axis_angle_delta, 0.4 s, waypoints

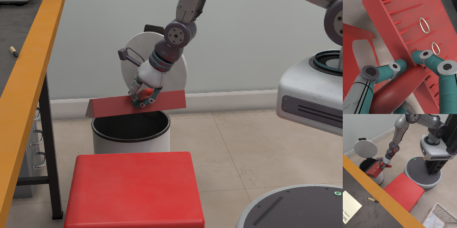R 519 163 530, 50 17 -85, -1 -98 -20, 7, tips 0 2 119, 17 10 122, -7 4 123. Camera -274 1032 1070, 55 -71 -44, -79 -61 0

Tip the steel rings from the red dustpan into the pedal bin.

position: 5.8 -0.1 0.8; rotation: 0.35 0.34 -0.88 18.2; gripper: 0.0; thumb: 0.0 0.9 -0.6; index: -1.2 -0.7 -0.7; middle: 1.3 -0.7 -0.8
